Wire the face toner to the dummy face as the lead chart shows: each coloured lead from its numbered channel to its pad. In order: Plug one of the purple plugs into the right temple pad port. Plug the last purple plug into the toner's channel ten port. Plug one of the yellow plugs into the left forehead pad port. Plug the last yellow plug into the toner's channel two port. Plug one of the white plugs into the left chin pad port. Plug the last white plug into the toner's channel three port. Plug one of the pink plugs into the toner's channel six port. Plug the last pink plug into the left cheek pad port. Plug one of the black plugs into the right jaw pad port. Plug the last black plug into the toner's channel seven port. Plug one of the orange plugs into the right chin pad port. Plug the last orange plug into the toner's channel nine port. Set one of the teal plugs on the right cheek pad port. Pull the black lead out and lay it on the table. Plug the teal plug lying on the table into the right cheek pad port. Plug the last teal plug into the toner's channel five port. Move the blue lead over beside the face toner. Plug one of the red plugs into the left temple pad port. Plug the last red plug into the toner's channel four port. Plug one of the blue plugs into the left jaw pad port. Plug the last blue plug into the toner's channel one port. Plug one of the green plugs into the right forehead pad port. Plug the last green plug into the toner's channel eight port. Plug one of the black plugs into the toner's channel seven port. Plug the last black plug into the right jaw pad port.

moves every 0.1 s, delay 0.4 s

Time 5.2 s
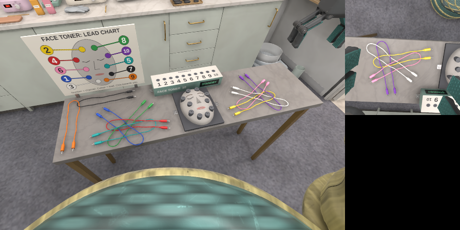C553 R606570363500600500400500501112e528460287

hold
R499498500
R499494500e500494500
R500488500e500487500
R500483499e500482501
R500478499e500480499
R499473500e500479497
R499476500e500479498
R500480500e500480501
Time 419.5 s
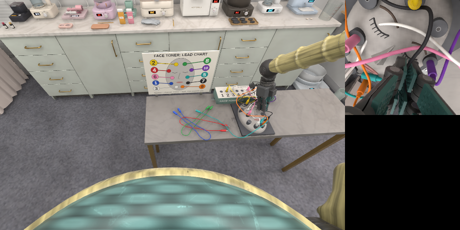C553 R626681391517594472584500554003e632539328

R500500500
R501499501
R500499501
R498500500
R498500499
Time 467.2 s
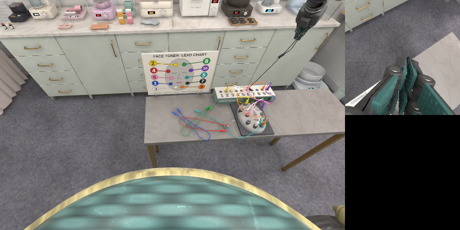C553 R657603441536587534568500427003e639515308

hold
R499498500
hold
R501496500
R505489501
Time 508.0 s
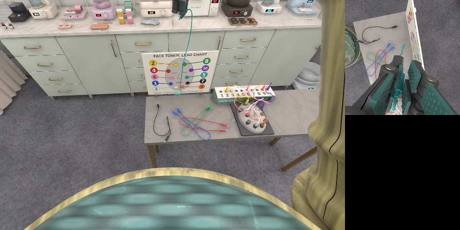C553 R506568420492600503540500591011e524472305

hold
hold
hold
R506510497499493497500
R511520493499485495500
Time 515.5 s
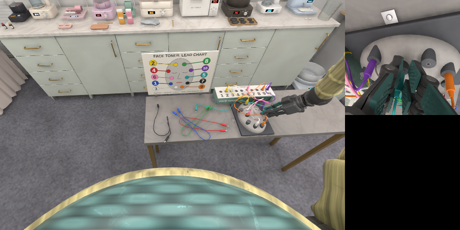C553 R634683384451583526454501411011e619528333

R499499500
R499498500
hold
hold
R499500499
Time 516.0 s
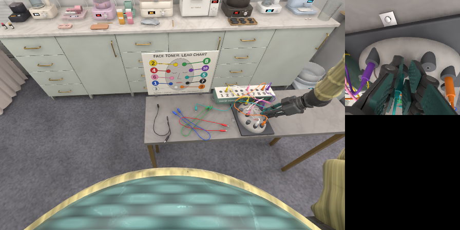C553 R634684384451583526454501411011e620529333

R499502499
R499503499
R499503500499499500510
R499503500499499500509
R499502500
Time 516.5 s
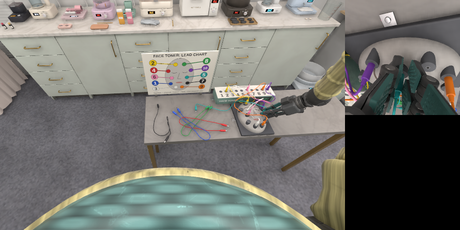C553 R634684384452584525454500411011e619529334

Re503499498
R500496499
R503483498
R504469498500500499524
R497457500500497498500e483466493
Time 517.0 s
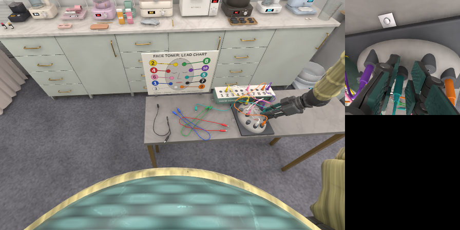C553 R634685383451584524455500411020e619530334

R488453501499494497500e472464496
R478458506497489495500e459468504
R470466510496485493500
R469475512497483491500
R470483510498483491500
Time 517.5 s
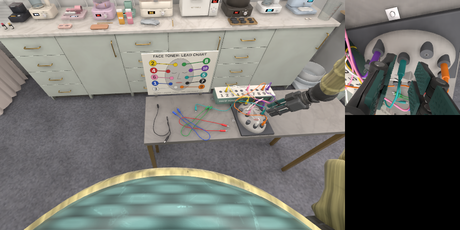C553 R634674383452584524456501410040e615520331

R471487509498483491500
R470490510498483491500e455493509
R469493511499483491500
R469495511500483491500
R468497510501484491500
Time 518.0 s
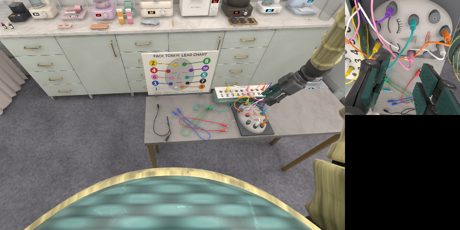C553 R619656388461592507484501401044e585506337

R468498510501484491500
R468499510502483491500e461498501
R468501510503483492500
R468503510503483492500
R468504509503484492500
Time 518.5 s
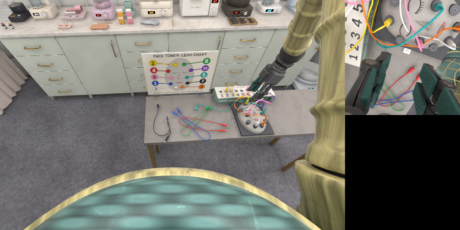C553 R602653395477597496516500401044e561504341

R467505508504484492500
R468506508505483492500e470499496
R469507508506483492500
R470508507506484493500
R469510507506484494500
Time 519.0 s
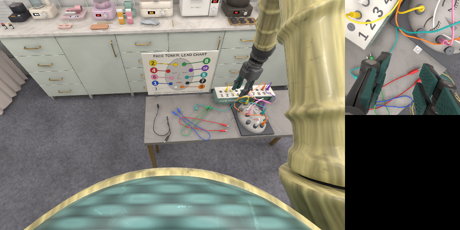C553 R587654400493600496544500410044e544504341

R468511507507483494500
R470512506507483494500
R471512506507483494500e492501499
R471514506508484495500e499501500
R472515505509484496500e500503502
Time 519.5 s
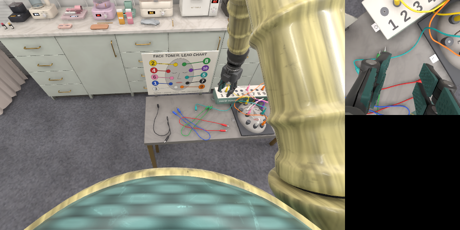C553 R568659405508599508572500430044e527505339

R472517504508483497500e504505505
R472519504508483497500e513507508
R471526504509484498500e526513514
R471533504509485498500e537520520
R475536504506489499500e534527522
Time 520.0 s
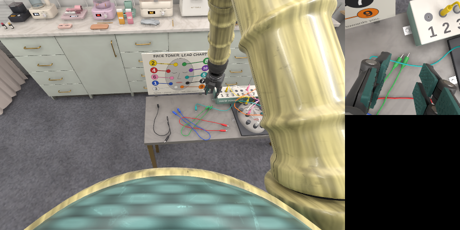C553 R554666408513596524589500454044e523507339

R481536503503493500500e524530520
R489530501502497500500
R497523500
R500513499
hold
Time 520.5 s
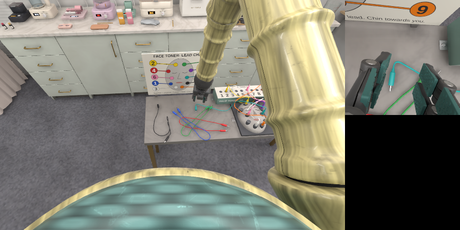C553 R538681411509591540598500480044e534516346

hold
hold
R502504501500492500476
R504509501500486500500
R504513501500490501500e540514508
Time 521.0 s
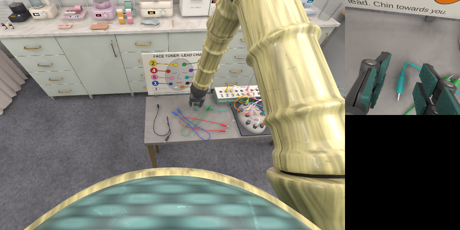C553 R536691412508591542599500483044e538525351

R501514500e530516507
R500512499e518513505
R499508499e511509503
R500504500e507506502
R500504500e503503501
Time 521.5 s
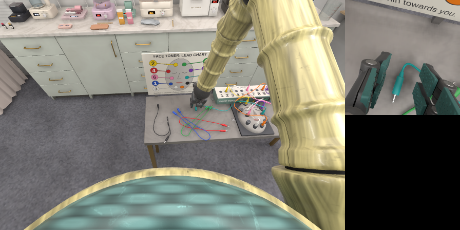C553 R537696412502591542600500496044e552530354

Re502503501
R500504500500500500490
R500504500500500500490
R500504500500500500491
R499504500500500500494
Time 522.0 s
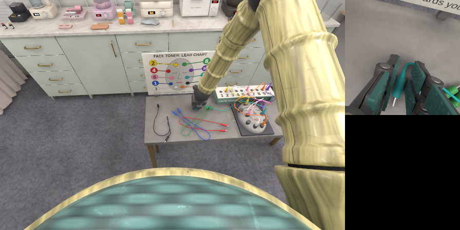C553 R537698412501591542600500496020e555532355

R499503500500500500494
R499503500500500500494
hold
hold
R500496500500503501500
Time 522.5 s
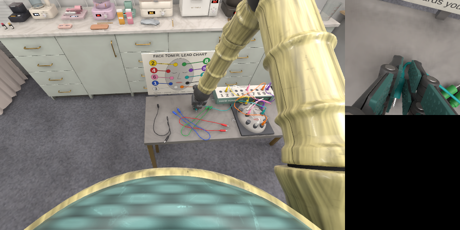C553 R537698412502591542600500496011e554532355

R501490500500506502500
R502490499501511504500
R503494498501516505500
R503498499500518506500
R503499500500518506500
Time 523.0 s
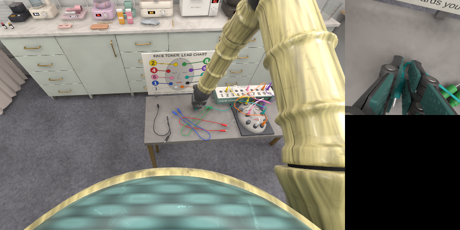C553 R537696412502591542600501492011e554530354

R503499499500518505500
R504499498500518505500
R503499498501518505500
R502499498501518506500
R503499498500518506500
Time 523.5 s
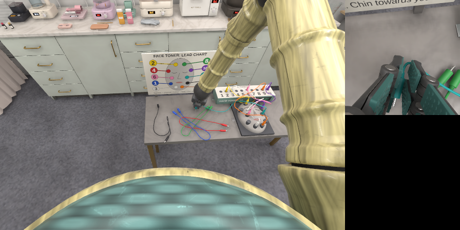C553 R539695411507591542591512460011e558529354

R503499498500518505500
R502499498500518505500
R502500498500517505500
R502500498500517505500
R502500497500518505500
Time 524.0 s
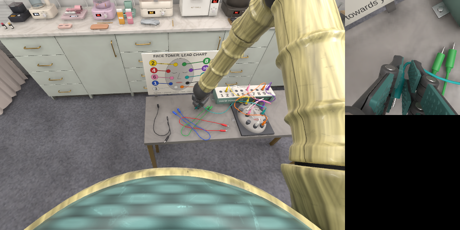C553 R541694410511591539570521432011e563530354

R501500497500518505500
R501500497499518504500
R501500498499518504500
R500500498499518504500
R500501497500518505500
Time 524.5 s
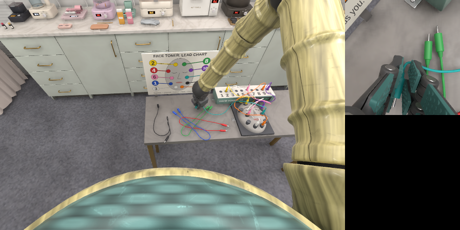C553 R542694409514592536544526414011e567531354

R501501497500518505500
R501500497499518504500e509506501
R500500498499518504500
R499501498499518504500
R499501498499518504500
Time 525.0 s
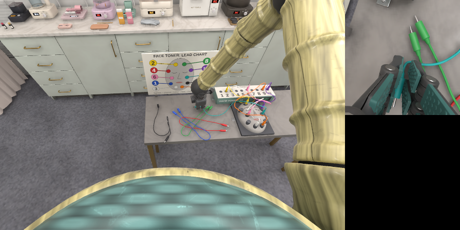C553 R542695408517594529507528404011e570533354

R499500498499518504500e509505500
R499500498498519504500
R498500498498519504500
R498501497498518503500
R498501498498518503500e508507501
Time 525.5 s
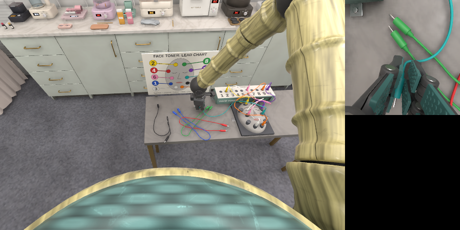C553 R542695407519596521472526408011e574535354

R498500498498518503500
R498500498498518504500
R497500499498518504500
R497500499498518503500e508506500
R497500499497518503500
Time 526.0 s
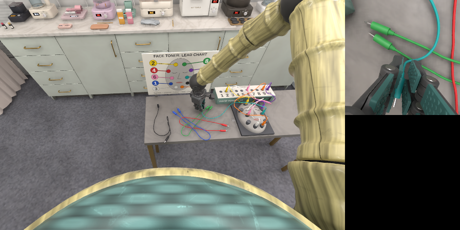C553 R541696406518598511440520423011e578538354

R497501499497519503500
R497501499497519503500e508507500
R497500499497518503500
R497499500497518503500
R497500501496518503500
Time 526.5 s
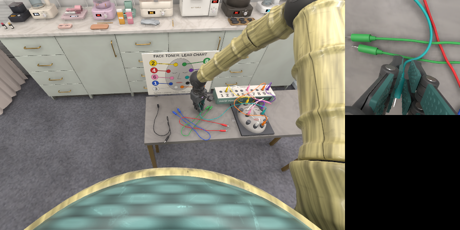C553 R540696405514599501415512448011e581542354

R497501500496518503500e509509500
R497500500496518502500
R497500501496517502500
R496501501496516502500e509511500
R497502501496514502500e509511500
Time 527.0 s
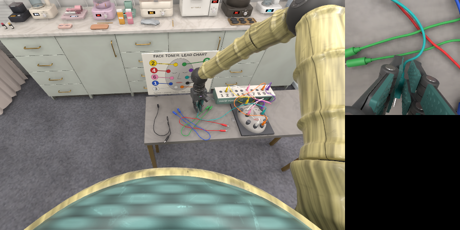C553 R538696405507599492403505476011e584545355

R499506500497510502500
R500508500499505501500
R499507499500502501500
R499504500500501500513
hold
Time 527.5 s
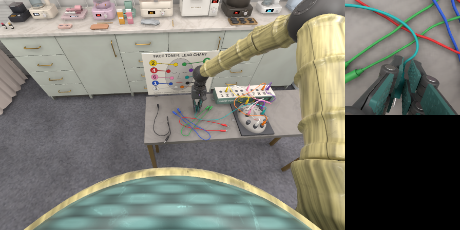C553 R537697406500599483400501505011e588550355

hold
hold
R500499499500500500506
R500492500
R500483500500499500514
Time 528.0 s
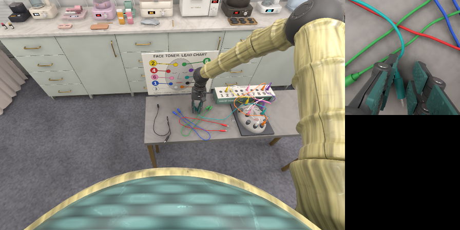C553 R537699406499598483400500509024e588552355

R500476500
R499475499500500500500
R499484500e506491496
Re505499498
hold
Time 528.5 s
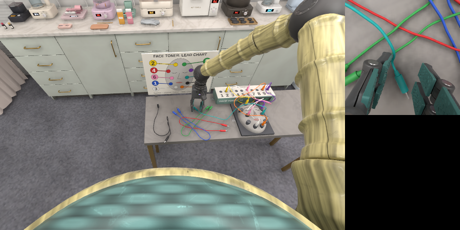C553 R537693405499599483400500508044e589547354

hold
hold
hold
R500487499500502503500
R500475500499505505500
